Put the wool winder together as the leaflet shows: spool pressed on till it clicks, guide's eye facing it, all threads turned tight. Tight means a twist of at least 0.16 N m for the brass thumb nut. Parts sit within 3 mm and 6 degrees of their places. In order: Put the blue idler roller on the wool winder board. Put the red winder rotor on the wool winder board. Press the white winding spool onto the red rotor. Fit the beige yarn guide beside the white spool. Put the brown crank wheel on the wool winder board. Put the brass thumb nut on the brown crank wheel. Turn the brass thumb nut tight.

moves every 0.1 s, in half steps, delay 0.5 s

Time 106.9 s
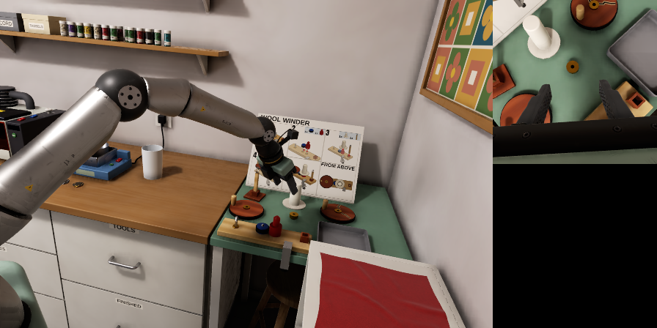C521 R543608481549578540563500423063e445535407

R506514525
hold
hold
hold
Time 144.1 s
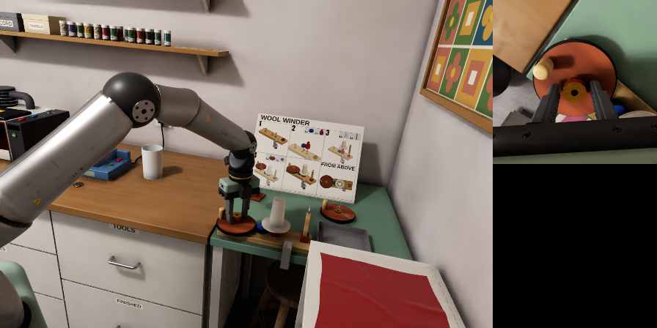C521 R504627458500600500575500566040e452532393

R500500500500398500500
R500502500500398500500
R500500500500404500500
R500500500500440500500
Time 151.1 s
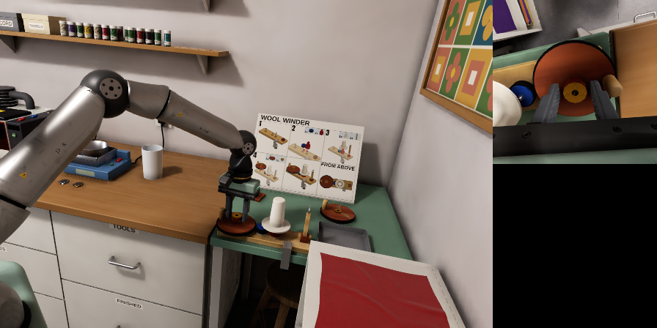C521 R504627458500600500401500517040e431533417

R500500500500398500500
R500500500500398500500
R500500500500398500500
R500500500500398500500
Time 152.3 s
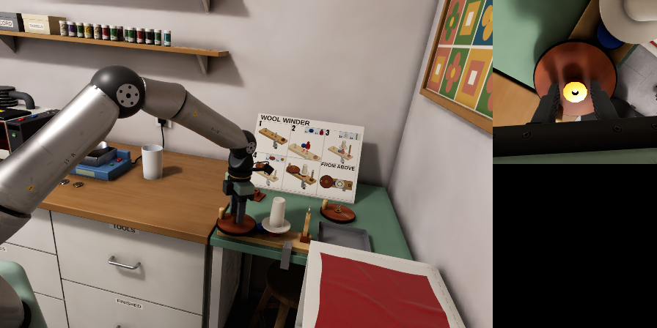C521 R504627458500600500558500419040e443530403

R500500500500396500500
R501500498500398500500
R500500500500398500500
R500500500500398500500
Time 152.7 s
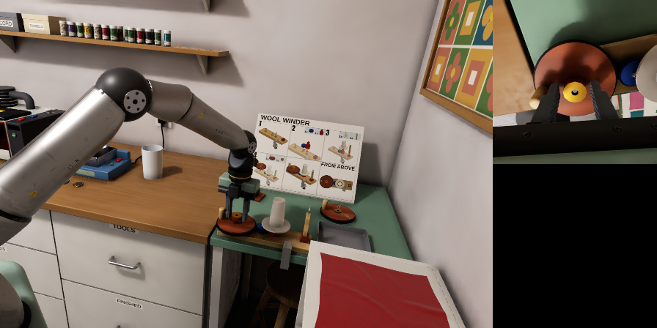C521 R504627458500600500599500483040e447530398

R500500500500398500500
R500500500500398500500
R500500500500398500500
R500502500500398500500
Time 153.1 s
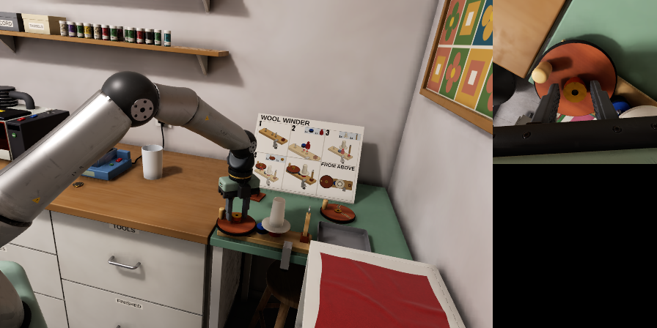C521 R504627458500600500581500559040e452531394

R500502500500398500500
R500500500500398500500
R500500500500398500500
R500500500502420501500
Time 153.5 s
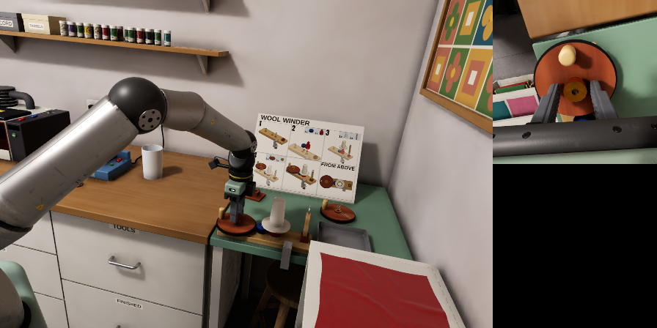C521 R504627458500600500506500600040e456534389

R500500500502462501500
R500500500500492500500
hold
R500500500500500500460
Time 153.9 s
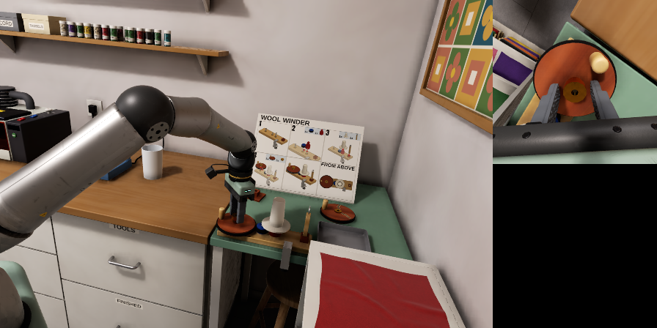C521 R504627458500600499441500581040e460536385

hold
hold
hold
R500500500500524500500
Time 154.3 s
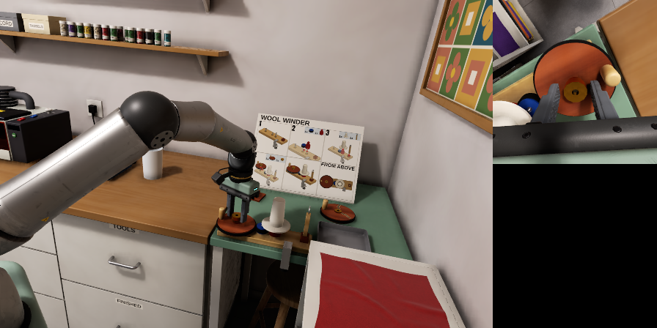C521 R504627458500600500422500562040e461537384

R500500500500566500500
R500500500500594500500
R500500500500602500500
R500500500500602500500
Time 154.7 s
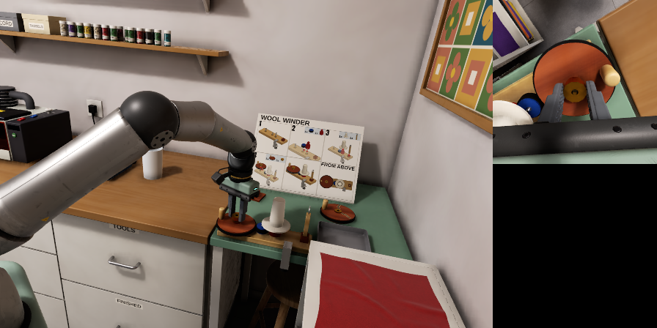C521 R504627458500600500422500562029e461537384

R500500500500602500500
R500500500500604500500
R500500500500602500500
R500500500500602500500
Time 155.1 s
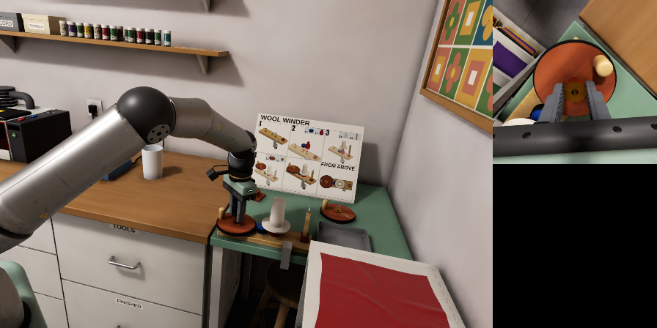C521 R504627458500600500464500593029e458534388

R500500500500604500500
R500500500500604500500
R500500500500602500500
R500500500500602500500
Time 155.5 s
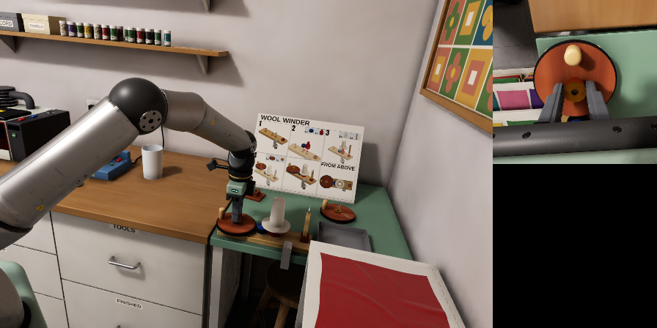C521 R504627458500600500549500587029e453532392

R500500500500602500500
R500500500500602500500
R500500500500602500500
R500500500500602500500
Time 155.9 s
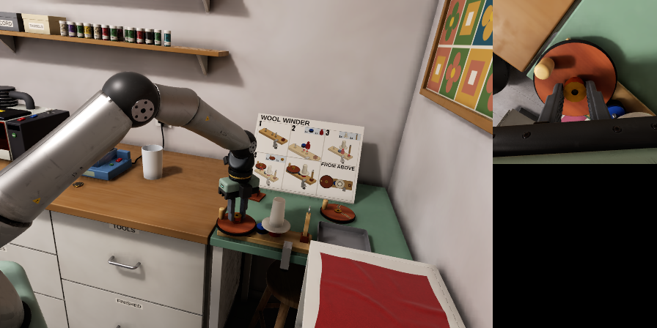C521 R504627458500600500594500535029e449531397

R500500500500602500500
R500500500500602500500
R500500500500604500500
R500500500500604500500
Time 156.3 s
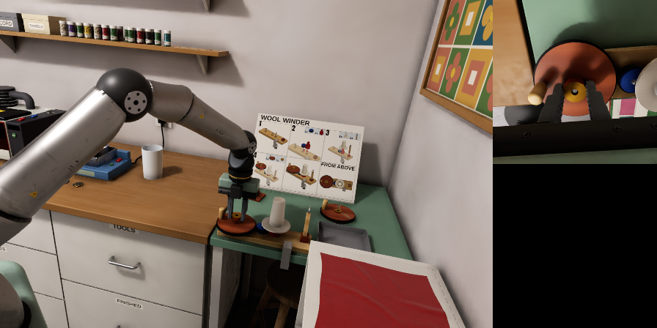C521 R504627458500600500591500459029e444530401

R500500500500602500500
R500498500500602500500
R500498500500602500500
R500498500500602500500
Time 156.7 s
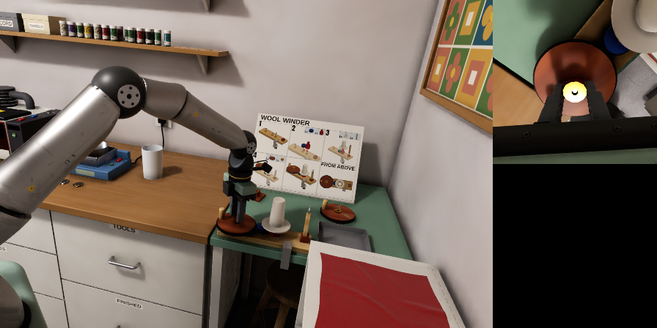C521 R504627458500600500535500406029e440530406

R500498500500604500500
R500498500500602500500
R500498500500602500500
R500498500500602500500
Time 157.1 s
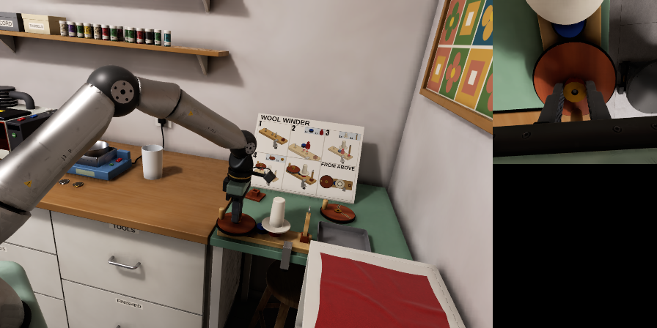C521 R504627458500600500458500409029e436531411

R500498500500602500500
R500498500500604500500
R500498500500604500500
R500498500500602500500
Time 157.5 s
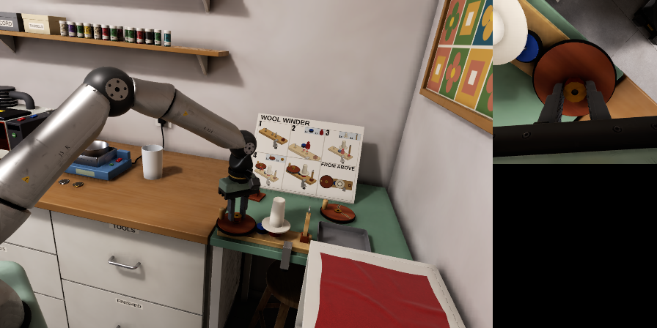C521 R504627458500600500406500465029e432533416

R500498500500602500500
R500498500500578500500
R500498500500536500500
R500498500500510500500
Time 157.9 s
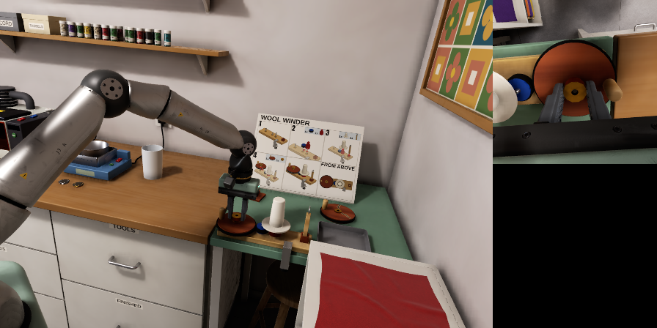C521 R504627458500600500410500543029e428535420

hold
hold
R500498500500500500512
hold
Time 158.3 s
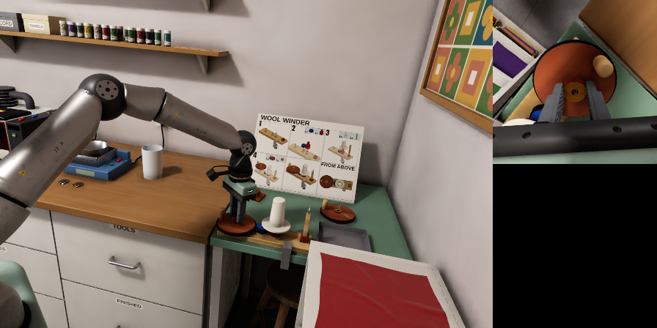C521 R504627458500600500453500588029e426537424

hold
hold
R498502499500474500500
R498500499500430500500
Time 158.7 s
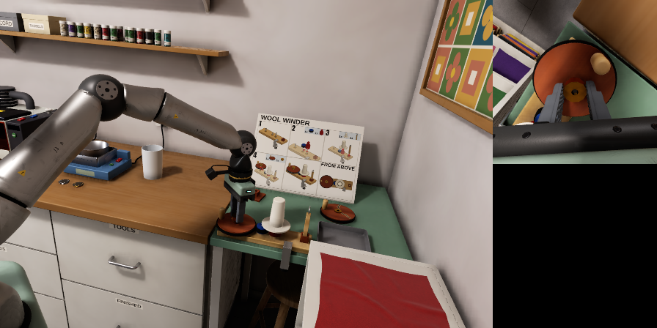C521 R504627458500600500455500589030e426537424

R501500498500402500500
R503500499500394500500
R500500500500394500500
R499500502500394500500
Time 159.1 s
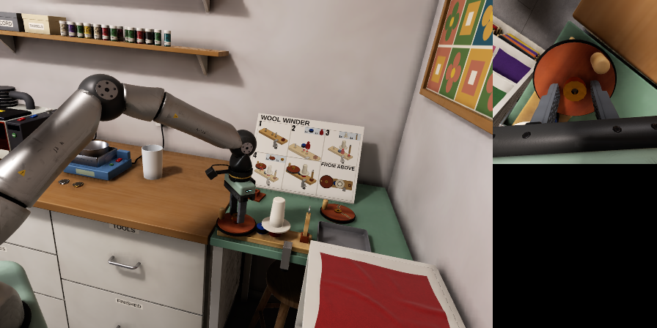C521 R504627458500600500447500585041e426537423

R500500500500392500500
R500500500500392500500
R500500500500392500500
R500498500500392500500
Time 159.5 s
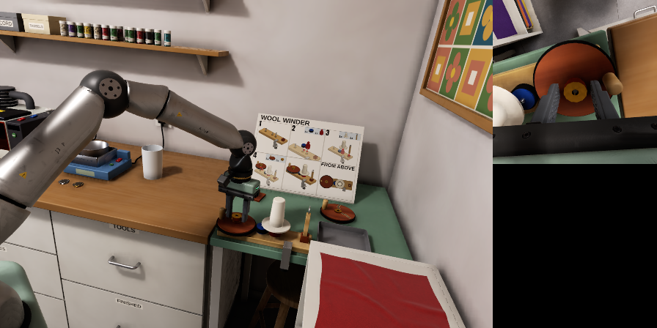C521 R504627458500600500403500524041e430534418

R500498500500394500500
R500500500500394500500
R500500500500392500500
R500500500500392500500
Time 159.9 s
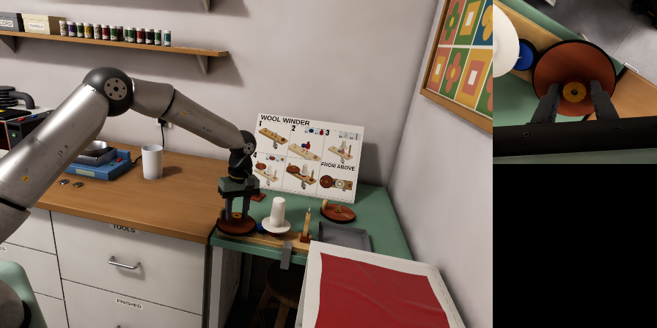C521 R504627458500600500417500444041e434532413

R500500500500394500500
R500500500500394500500
R500500500500394500500
R500500500500392500500
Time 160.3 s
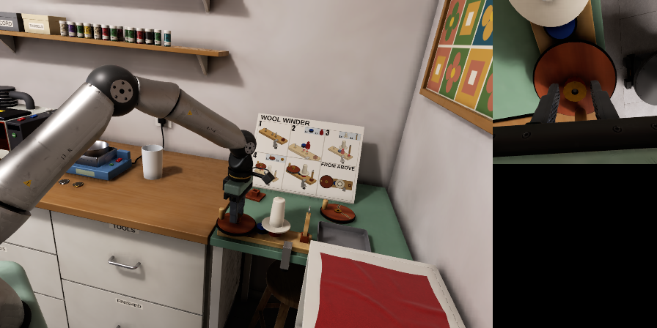C521 R504627458500600500485500401041e438530408

R500500500498392499500
R500500500498394499500
R500500500500394500500
R501500498500392500500
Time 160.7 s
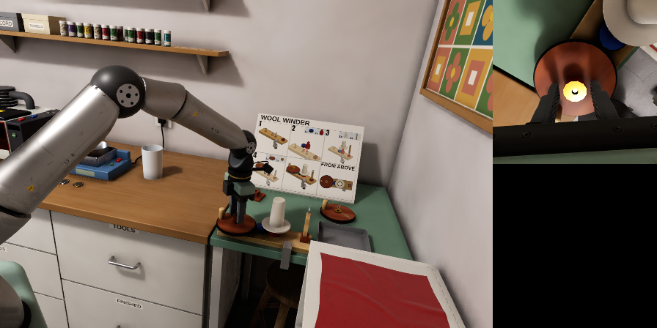C521 R504627458500600500562500421041e443530403

R500500500500392500500
R500500500500394500500
R500500500500394500500
R500502500500392500500
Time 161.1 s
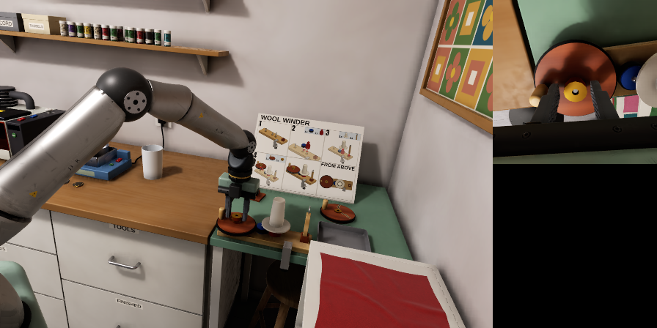C521 R504627458500600500600500502041e447530398

R500502500500392500500
R500500500500394500500
R500498500500392500500
R500500500500392500500
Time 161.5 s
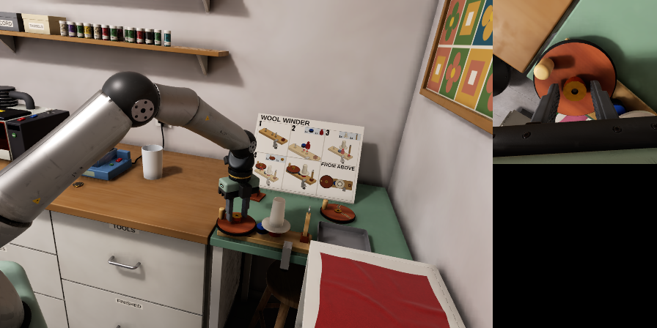C521 R504627458500600500574500568041e452531394

R500500500500394500500
R500500500500394500500
R500500500500418500500
R500500500500462500500
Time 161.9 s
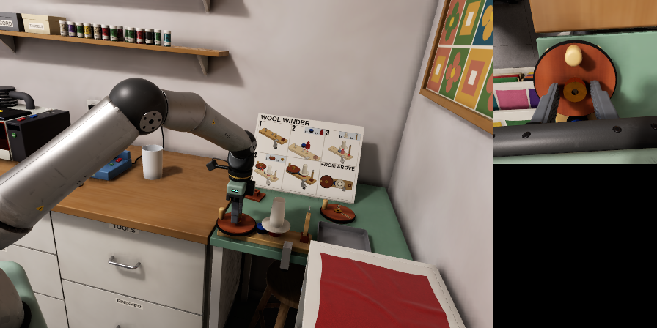C521 R504627458500600500500500600041e456534389

R500500500500490500500
hold
R500500500500502500460
hold
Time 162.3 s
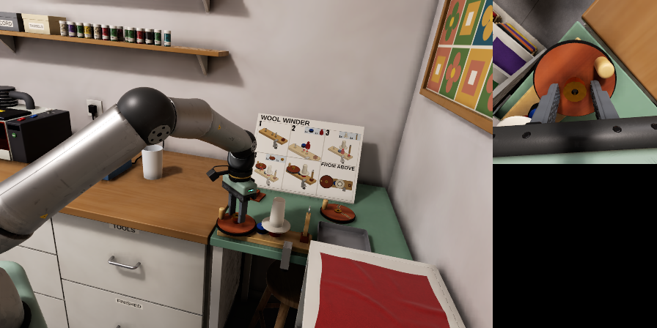C521 R504627458500600500432500573041e460536385

R500500500500500500500
hold
R500500500500524500500
R500500500500568500500
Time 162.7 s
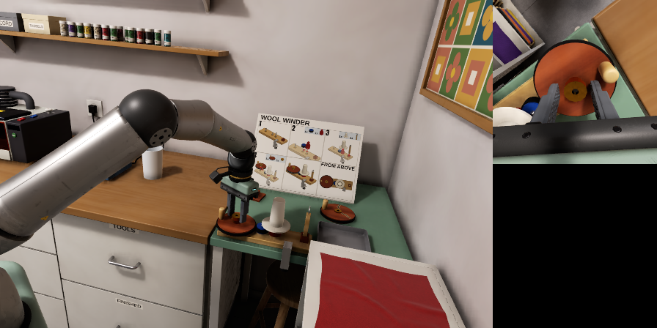C521 R504627458500600500429500570029e461536385

R500500500500596500500
R500500500500604500500
R500500500500606500500
R500500500500606500500
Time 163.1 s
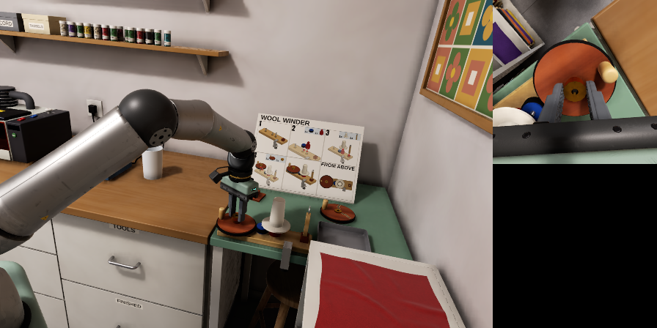C521 R504627458500600500434500575029e460536385

R500500500500606500500
R500500500500604500500
R500500500500604500500
R500500500500606500500
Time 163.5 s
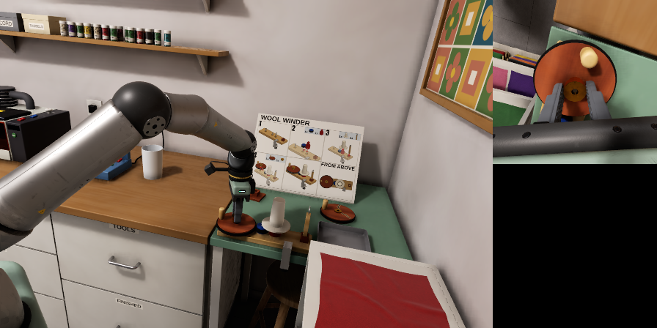C521 R504627458500600500505500600029e456533390

R500500500500606500500
R500500500500606500500
R500500500500606500500
R500500500500604500500
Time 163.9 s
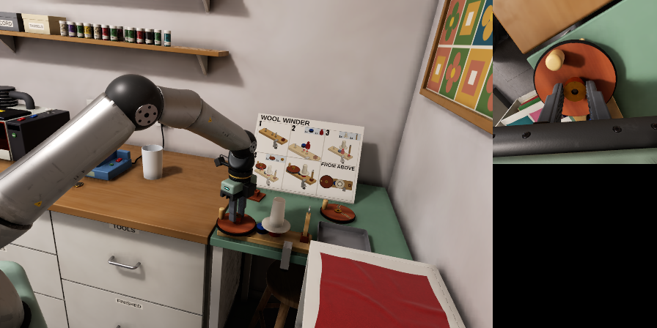C521 R504627458500600500576500565029e451531394

R500500500500604500500
R500500500500606500500
R500500500500606500500
R500500500500606500500
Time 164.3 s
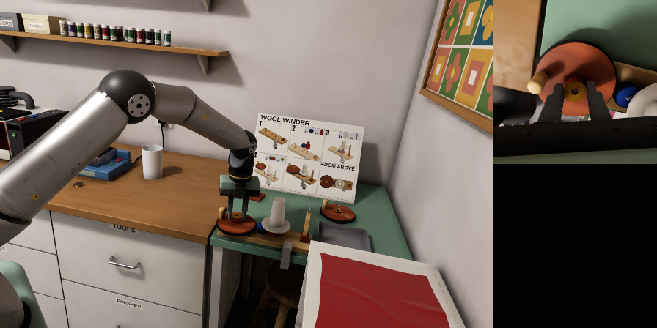C521 R504627458500600500598500480029e447530399

R500500500500604500500
R500500500500604500500
R500500500500606500500
R500500500500606500500
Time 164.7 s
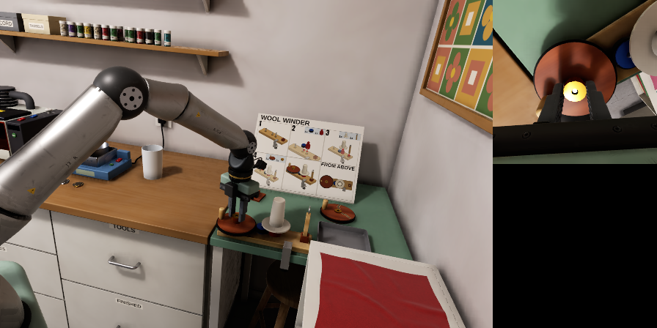C521 R504627458500600500553500415029e442530404

R500500500500604500500
R500500500500604500500
R500500500500606500500
R500500500500606500500
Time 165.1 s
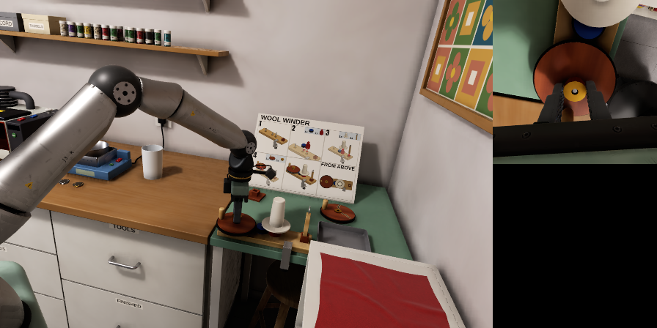C521 R504627458500600500485500401029e438530408

R500500500500606500500
R500500500500608500500
R501500498500608500500
R500500500500608500500
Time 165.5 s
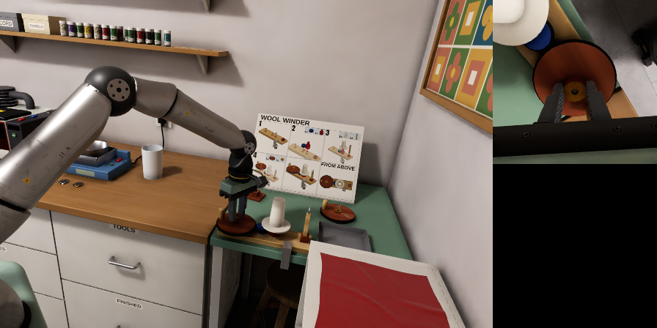C521 R504627458500600500418500442029e434532413

R500500500500584500500
R500500500500538500500
R500500500500512500500
R500500500
